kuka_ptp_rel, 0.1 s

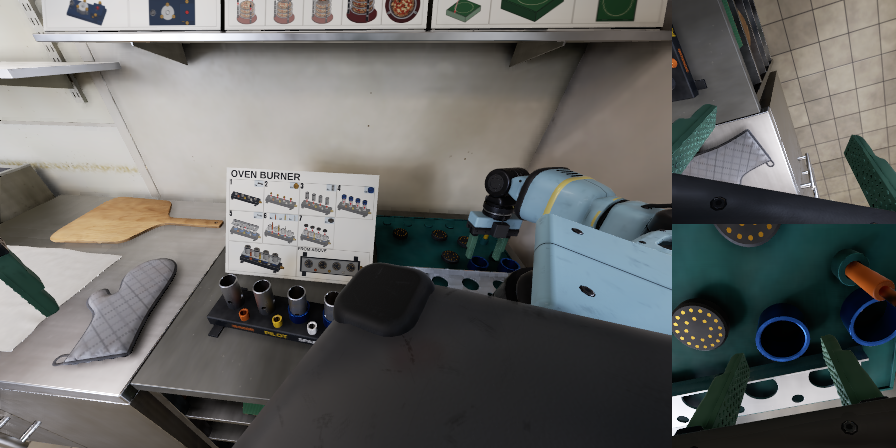R joints 114 126 -103 87 91 -91 -159, 71 -720 64, -9 15 -98, -87 -50 0, 62. L joints 143 16 -99 90 -57 91 -108, 431 31 340, 0 0 -100, 0 100 0, 110. Torso joints 470. Base. Head -55 36. Camera 121 -72 535, 46 -66 -59, -82 -57 0

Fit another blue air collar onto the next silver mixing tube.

R: PTP_REL {A1 0.01, A2 0.04, A3 -0.25, A4 -0.10, A5 0.00, A6 0.25, A7 -0.13}
